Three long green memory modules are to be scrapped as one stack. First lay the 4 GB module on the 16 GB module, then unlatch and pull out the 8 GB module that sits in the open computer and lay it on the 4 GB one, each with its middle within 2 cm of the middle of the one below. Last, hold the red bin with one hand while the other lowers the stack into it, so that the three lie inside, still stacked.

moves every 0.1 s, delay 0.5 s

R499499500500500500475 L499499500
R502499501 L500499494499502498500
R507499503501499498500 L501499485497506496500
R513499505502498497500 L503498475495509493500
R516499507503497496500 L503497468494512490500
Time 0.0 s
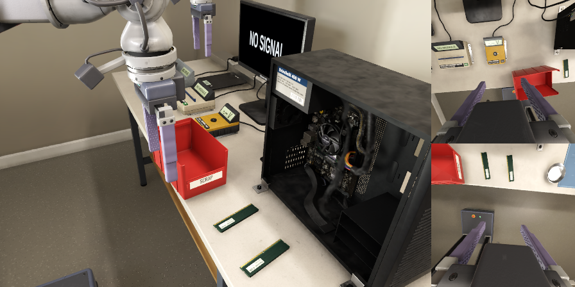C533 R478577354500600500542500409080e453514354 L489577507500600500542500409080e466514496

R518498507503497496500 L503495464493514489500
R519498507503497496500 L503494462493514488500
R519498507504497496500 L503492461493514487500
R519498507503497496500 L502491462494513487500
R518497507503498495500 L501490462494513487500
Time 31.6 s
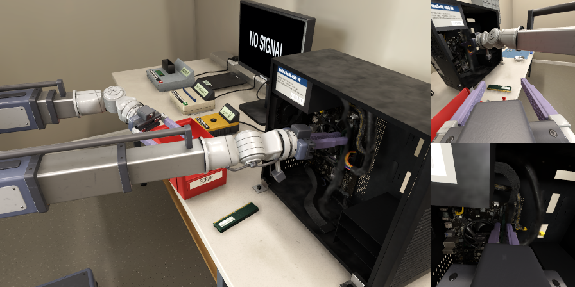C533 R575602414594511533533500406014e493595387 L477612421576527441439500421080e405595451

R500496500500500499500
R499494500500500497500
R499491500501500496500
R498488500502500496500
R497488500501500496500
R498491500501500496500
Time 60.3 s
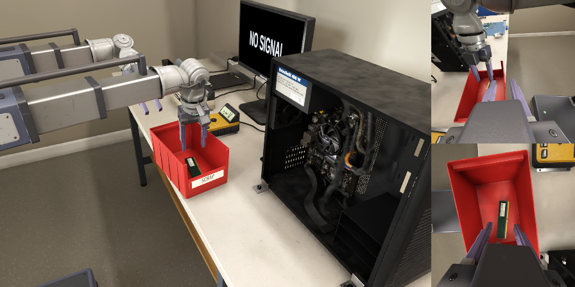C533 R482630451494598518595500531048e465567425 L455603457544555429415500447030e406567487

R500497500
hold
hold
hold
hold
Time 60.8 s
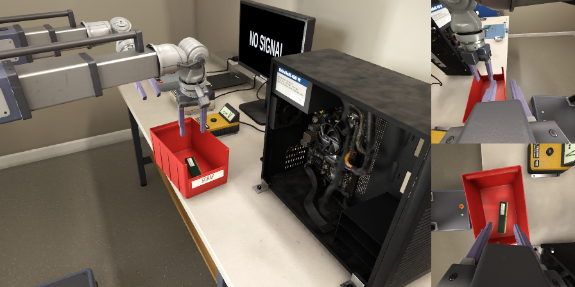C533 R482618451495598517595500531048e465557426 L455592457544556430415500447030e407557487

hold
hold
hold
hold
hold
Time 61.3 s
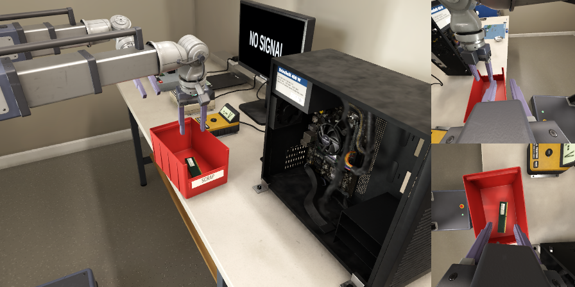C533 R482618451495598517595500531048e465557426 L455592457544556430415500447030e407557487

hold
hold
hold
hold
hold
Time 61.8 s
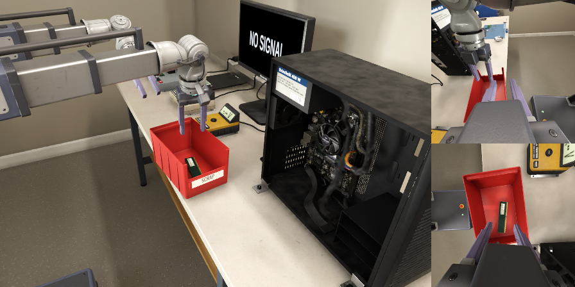C533 R482618451495598517595500531048e465557426 L455592457544556430415500447030e407557487

done
